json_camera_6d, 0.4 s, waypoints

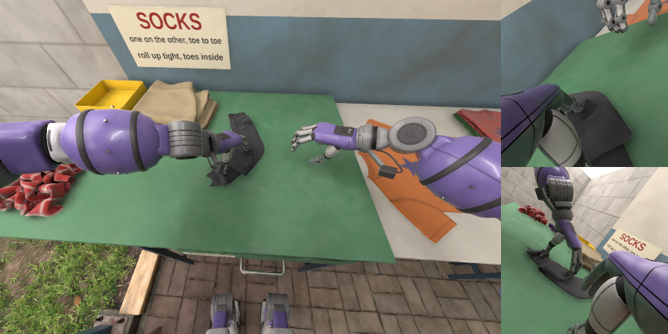R 156 -39 485, -38 36 85, -81 -57 -12, 51, tips 15 13 125, 21 80 126, 4 80 126, -12 81 122. L -50 -25 548, 6 50 87, -58 72 -37, 92, tips 15 7 124, 21 -101 125, 4 -100 125, -13 -101 122. Base. Head 0 55. Camera 1277, 0 -57 -82
{"right": {"position": [0.156, -0.039, 0.485], "rotation": [-0.442, 0.737, -0.511, -0.813, -0.570, -0.119], "gripper": 0.051, "thumb": [0.015, 0.013, 0.125], "index": [0.021, 0.080, 0.126], "middle": [0.004, 0.080, 0.126], "ring": [-0.012, 0.081, 0.122]}, "left": {"position": [-0.050, -0.025, 0.548], "rotation": [0.809, 0.483, -0.335, -0.585, 0.720, -0.373], "gripper": 0.092, "thumb": [0.015, 0.007, 0.124], "index": [0.021, -0.101, 0.125], "middle": [0.004, -0.100, 0.125], "ring": [-0.013, -0.101, 0.122]}, "base": [0.000, 0.000, 0.000], "head": [-0.001, 0.961]}

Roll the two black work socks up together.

{"right": {"position": [0.156, -0.039, 0.485], "rotation": [-0.442, 0.737, -0.511, -0.813, -0.570, -0.118], "gripper": 0.052, "thumb": [0.015, 0.013, 0.124], "index": [0.021, 0.080, 0.126], "middle": [0.004, 0.080, 0.126], "ring": [-0.012, 0.081, 0.122]}, "left": {"position": [-0.051, -0.036, 0.532], "rotation": [0.809, 0.483, -0.335, -0.585, 0.719, -0.375], "gripper": 0.092, "thumb": [0.015, 0.007, 0.124], "index": [0.021, -0.100, 0.125], "middle": [0.004, -0.100, 0.125], "ring": [-0.013, -0.101, 0.122]}, "base": [0.000, 0.000, 0.000], "head": [-0.001, 0.961]}
